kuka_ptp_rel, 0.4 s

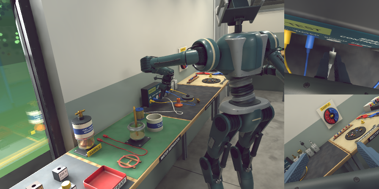R joints -50 -1 46 139 110 -46 126, 279 -341 188, 96 26 -7, 22 -91 -34, 110. L joints 81 57 -106 110 -125 71 -81, 459 300 47, 28 20 -94, 58 -82 0, 13. Torso joints 465. Base. Camera -924 919 567, 90 -30 -31, -34 -93 -10

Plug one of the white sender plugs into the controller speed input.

L: PTP_REL {A1 0.12, A2 0.45, A3 0.16, A4 -1.34, A5 0.59, A6 -0.80, A7 -1.72}
L: GRIP(0.0)
